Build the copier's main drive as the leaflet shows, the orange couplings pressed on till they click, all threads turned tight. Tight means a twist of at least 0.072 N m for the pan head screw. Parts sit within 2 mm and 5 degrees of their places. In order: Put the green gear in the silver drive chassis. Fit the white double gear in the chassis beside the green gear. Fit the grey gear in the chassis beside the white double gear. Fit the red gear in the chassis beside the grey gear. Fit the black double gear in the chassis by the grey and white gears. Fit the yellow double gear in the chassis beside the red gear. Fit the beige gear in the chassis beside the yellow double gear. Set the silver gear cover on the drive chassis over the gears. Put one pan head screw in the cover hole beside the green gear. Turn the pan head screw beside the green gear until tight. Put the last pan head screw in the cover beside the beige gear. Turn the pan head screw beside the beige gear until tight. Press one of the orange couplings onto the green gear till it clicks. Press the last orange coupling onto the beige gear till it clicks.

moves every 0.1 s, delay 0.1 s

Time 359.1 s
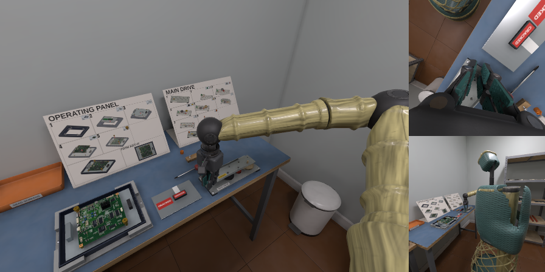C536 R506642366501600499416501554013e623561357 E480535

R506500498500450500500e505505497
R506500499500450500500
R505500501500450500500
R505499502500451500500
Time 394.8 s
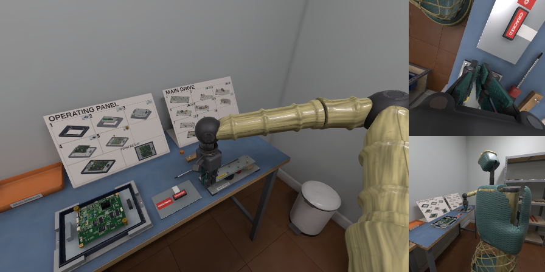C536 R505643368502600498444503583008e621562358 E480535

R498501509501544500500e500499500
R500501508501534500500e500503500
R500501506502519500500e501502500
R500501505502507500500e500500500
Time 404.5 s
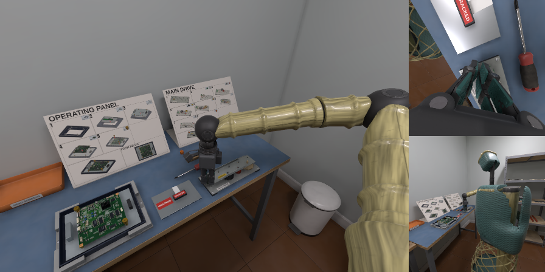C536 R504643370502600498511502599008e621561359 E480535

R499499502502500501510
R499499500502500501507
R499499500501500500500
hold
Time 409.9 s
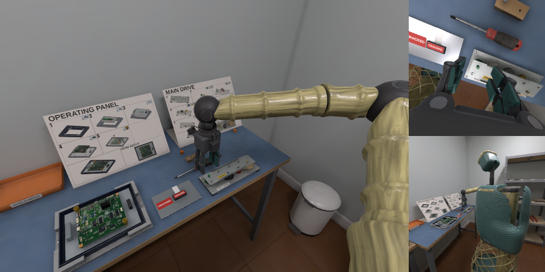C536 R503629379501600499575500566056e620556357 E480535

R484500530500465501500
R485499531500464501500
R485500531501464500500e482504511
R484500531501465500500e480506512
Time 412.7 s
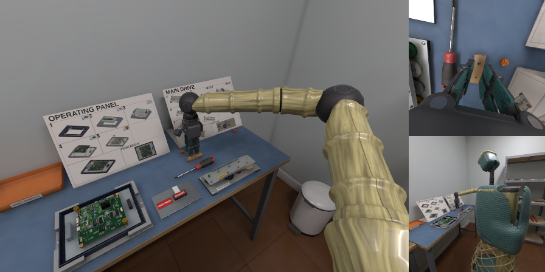C536 R487641412501600499455501589022e597563370 E480535

R501514500e501509501
R500510500e501509501
R499505500
hold
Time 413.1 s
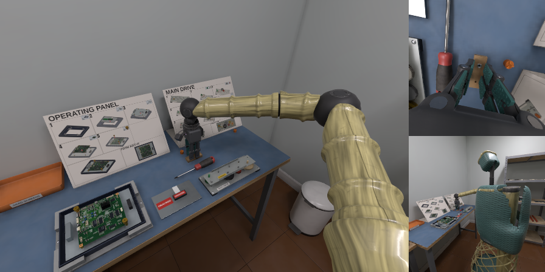C536 R487647413501600499455501589022e597567371 E480535

hold
R500500499500500500478
R500500500
hold
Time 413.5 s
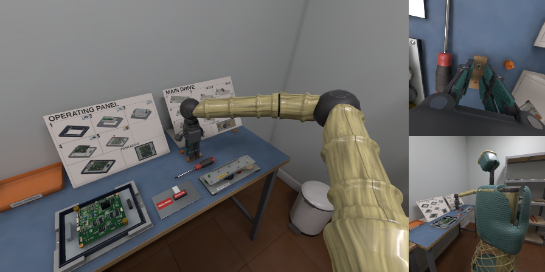C536 R487647412501600499455501589019e597567371 E480535

hold
hold
hold
hold
hold
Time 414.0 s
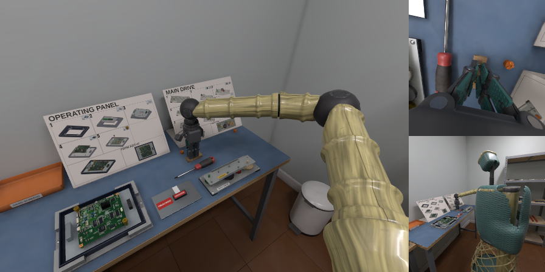C536 R487647413501600499455501589008e597567371 E480535

R500491499
R501480499
R505467499
R511461499500497500500
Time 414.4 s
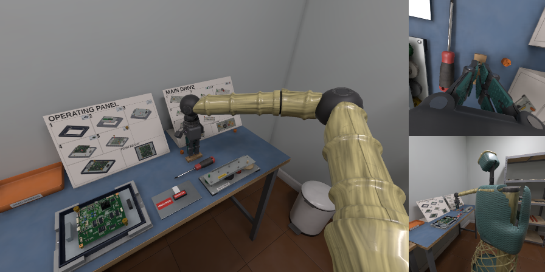C536 R487642412501600499455501589008e598565370 E480535

R517471499500485500500
R523486499500473500500
R530496499500466499500
R536499499500464500500e531509486
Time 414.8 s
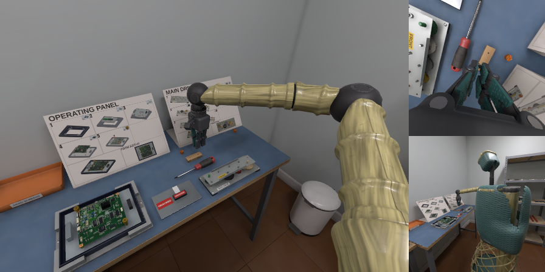C536 R496631412500600499431501573008e605561367 E480535

R538499498500464500500
R539500498500464500500
R539500499500464499500
R538500498500464499500
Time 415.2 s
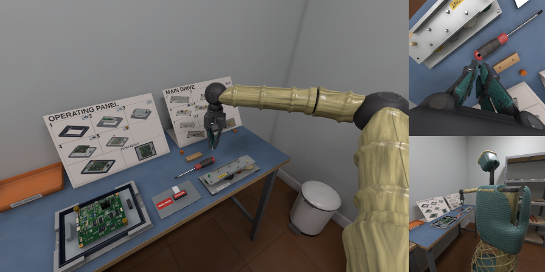C536 R513631412500600500403500525008e619564360 E480535

R539500498500464500500
R540500498500464500500
R539499498500464499500e528510479
R536499498500465499500
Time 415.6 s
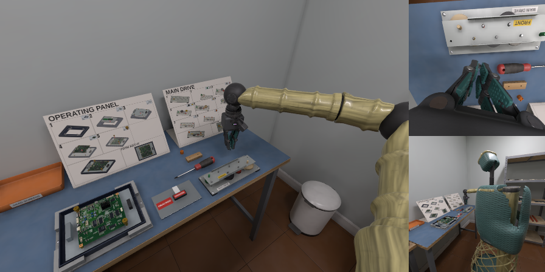C536 R531631411500600500404500471008e632566351 E480535

R527501499499470499500
R518501499500476499500
R512502499500484499500
R509503499500492500500
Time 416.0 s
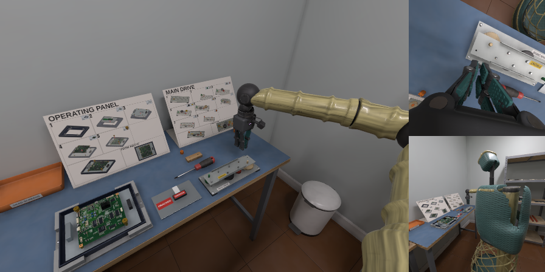C536 R542632411501600499425500434008e641569344 E480535

R507507499500497500500
R505510499
R502511500
R499510500
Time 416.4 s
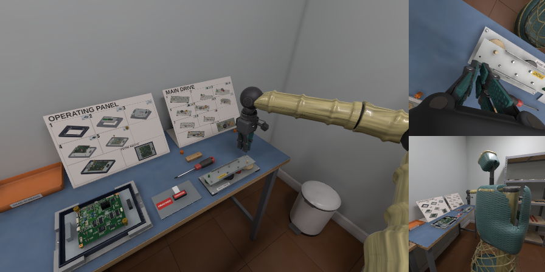C536 R545635411501600499428500431008e643571342 E480535

hold
R499501499
hold
hold
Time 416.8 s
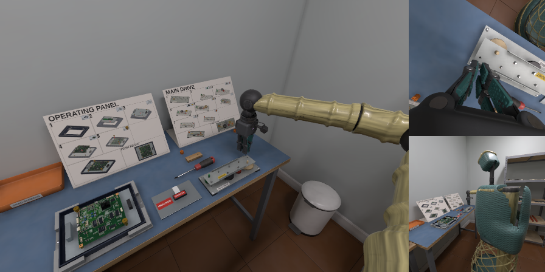C536 R545637410501600499428500431008e643571342 E480535

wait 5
R502501498
R504503495
R504504495
R502504496
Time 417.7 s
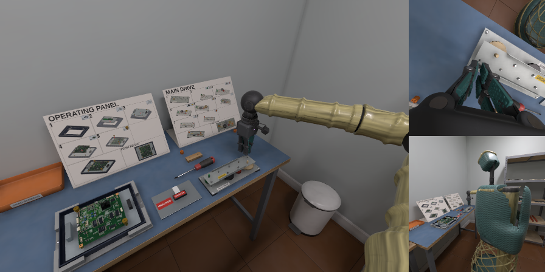C536 R546638409501600499428500431008e644572341 E480535

R501504498
R501503499
R500503499
R500503499
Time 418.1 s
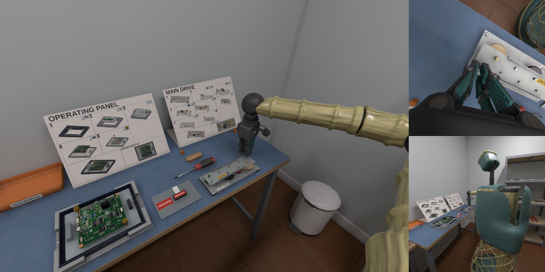C536 R547640409501600499428500431008e645572340 E480535

R500503499
R500503499
R499502500
hold
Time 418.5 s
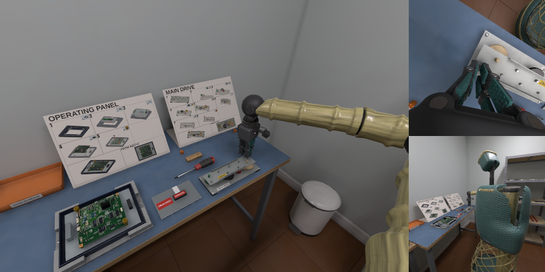C536 R547642408501600499428500431008e645573340 E480535

hold
R499500500
R499501500
R499502500
R499502500500503500500
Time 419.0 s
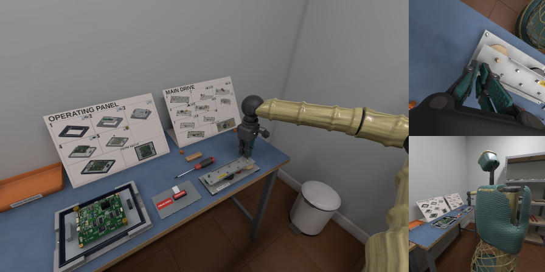C536 R547642409501600499428500431008e645573340 E480535

R501500501500516500500
R503500502500531500500e501502499
R504500502501543500500
R505500502501550500500
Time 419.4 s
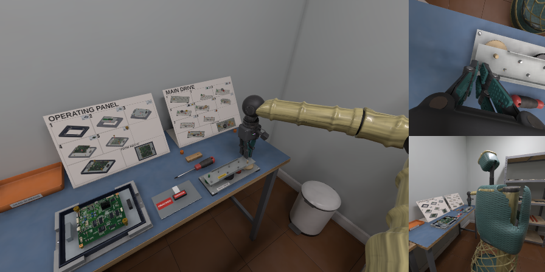C536 R548642409501600499409500458008e645573340 E480535

R506500500500552500500e504502496
R505500499500552499500e503503497
R505500498500551499500e504501496
R504500497500550500500e505501495
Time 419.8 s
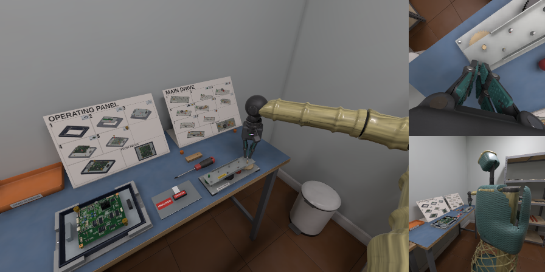C536 R551642409501600499406501535008e646574338 E480535

R503500496500545500500
R502500496500536499500
R500500498500523499500
R499500499500510500500
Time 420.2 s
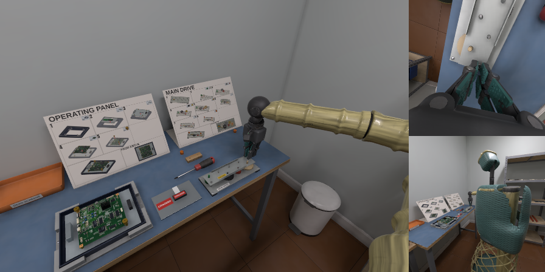C536 R553643408501600499444501583008e648574337 E480535

hold
hold
R498500500500499500510
R498500500500499500506
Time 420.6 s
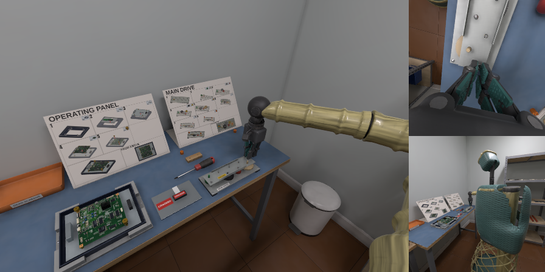C536 R553643408501600499448501585008e648574336 E480535

R499501500500500500500
hold
hold
R500499499
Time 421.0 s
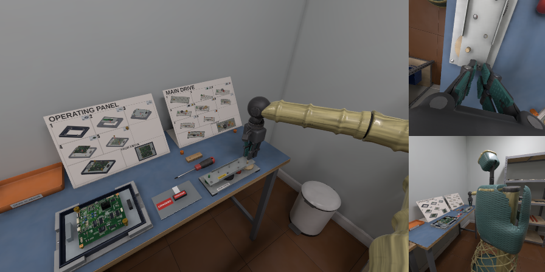C536 R553643408501600499448501586014e648574336 E480535

hold
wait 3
R499499500
R498499500
hold
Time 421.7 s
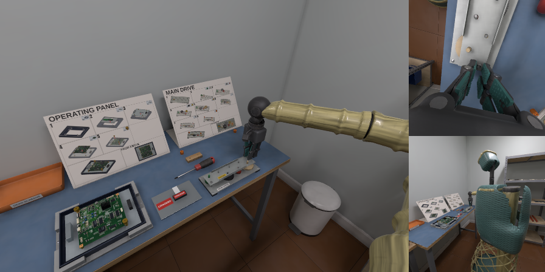C536 R553643408501600499448501585014e649574336 E480535

hold
R499499500
R499493500
R498488499
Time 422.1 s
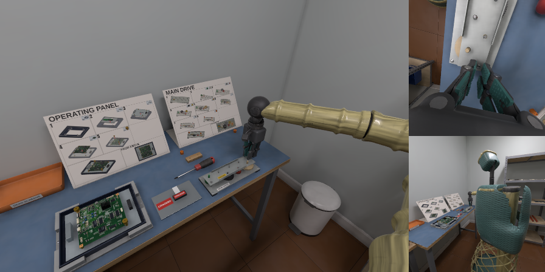C536 R553643408501600499448501585014e648574337 E480535

R492489494
R486493490500499500500
R485498491
R487502493
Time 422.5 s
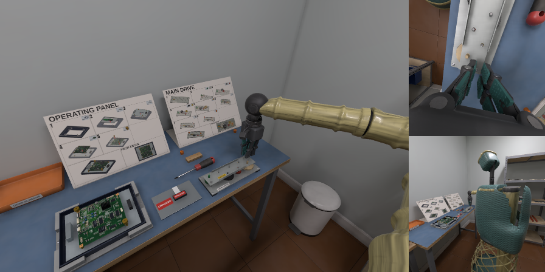C536 R549639405501600499447501585014e648573337 E480535

R493505495
R498508498
R499509499
R499507500
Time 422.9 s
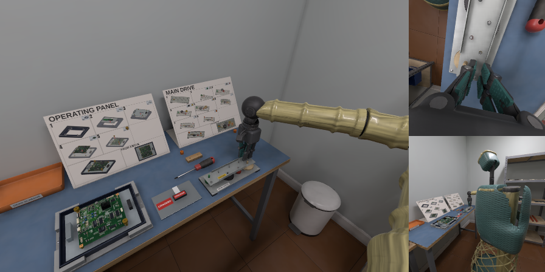C536 R546641404501600499447501585014e646573339 E480535

R499504500
hold
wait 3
R500499500
R501499500
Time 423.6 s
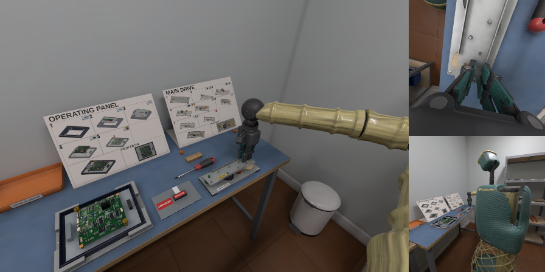C536 R546643404501600499447501585014e646573339 E480535

hold
hold
hold
R498499501500517499486e497503503
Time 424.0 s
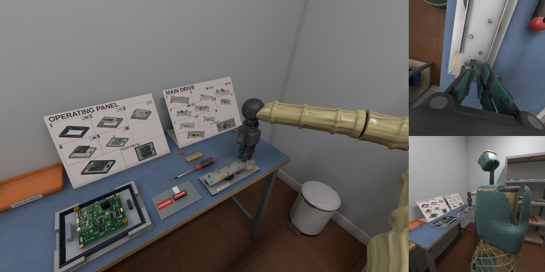C536 R547643404501600499447501585014e646573339 E480535

R498499503500534499500
R499500505500544500500
R500500506500549500500
R501500506501551500500
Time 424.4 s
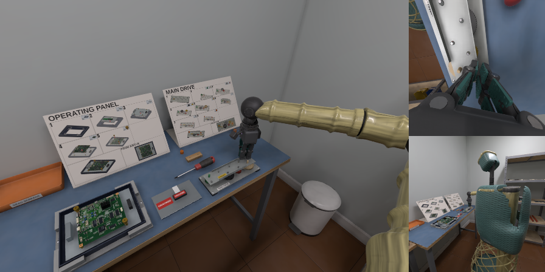C536 R546642406501600499498501600008e645573340 E480535

R502500506501552500500e499501501
R503500505500552499500e501502500
R504500505500551499500e499501501
R505500503500551499500
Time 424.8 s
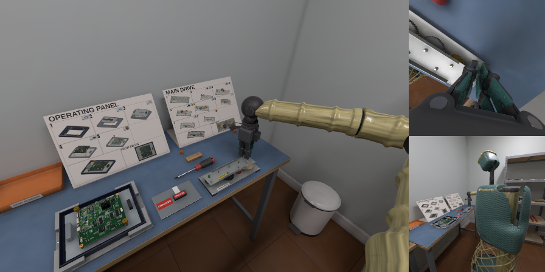C536 R547643408501600498570501572008e645573340 E480535

R506500502501551499500
R506500501501551499500
R506500500500551499500
R505500499500552499500e503502497
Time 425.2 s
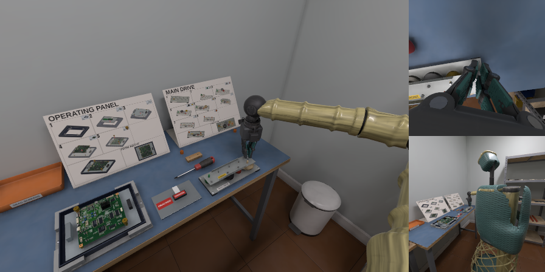C536 R550643410501600499600499502008e646572339 E480535

R505499497500552499500e504503496
R505499496500551500500e505503495
R503499496500544499500
R502499496500535499500
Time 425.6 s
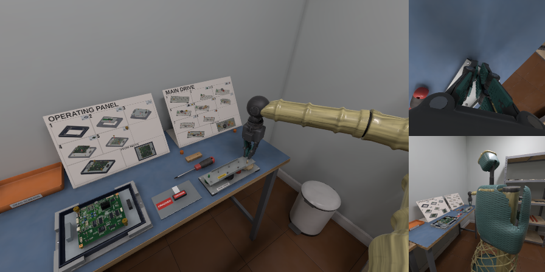C536 R552643408500600499572499431008e648574337 E480535

R500499498500521500500
R499499499500508500500
hold
hold
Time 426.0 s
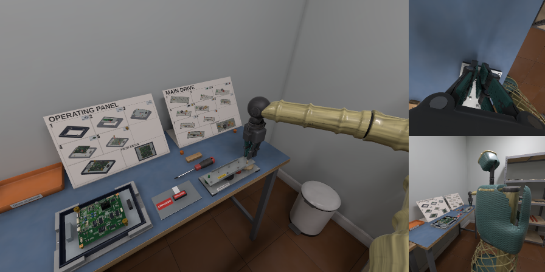C536 R553643408501600499552498414008e648573337 E480535

R497499502500482500510
R496499503500465500505
R494499503500456500500
R495499503500451501500
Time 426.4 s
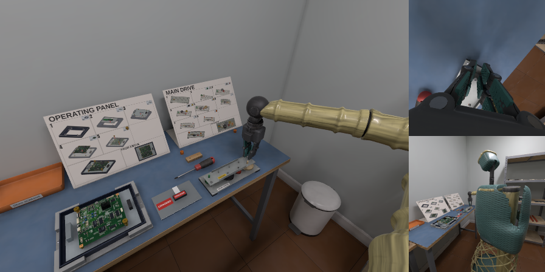C536 R552643408501600499578498437013e648573337 E480535

R495499502500449501500e497502503
R494499501500448500500e496502504
R493499499500448500500e495501505
R492499498500449500500e498501503
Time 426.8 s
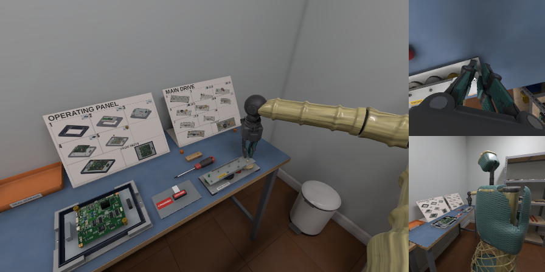C536 R550642409501600499599499511013e646572339 E480536

R493500497500449500500
R494500496500449500500
R495499495500448501500
R496499494500448501500
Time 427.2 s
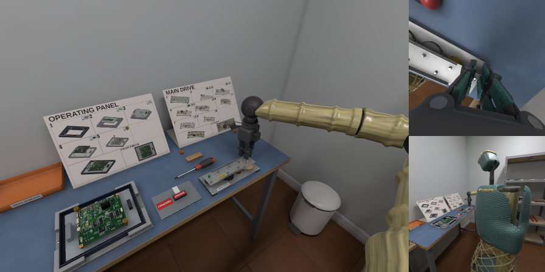C536 R547643408501600499563500578013e645573340 E480535

R497499493500449500500e501503499
R498500493500449500500
R500500494500449500500
R501499494500455500500
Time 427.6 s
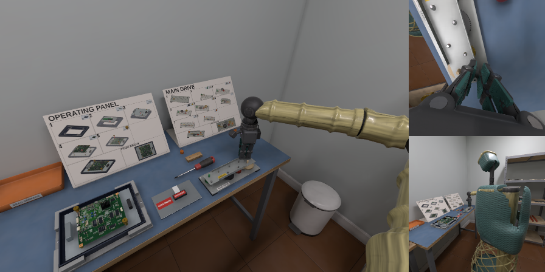C536 R546642405501600499489501599013e645573340 E480535

R501499495500465500500
R500500497500479500500
R500501499500493500487
R499501501499512500500
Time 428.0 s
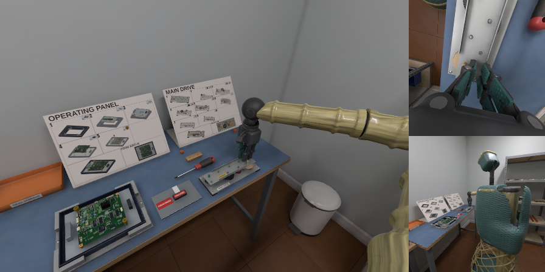C536 R546642404501600499447501585013e646573339 E480535

R499500503499531500500e496502504
R498499505500543499500
R499499506501548499500
R500499506501551500500
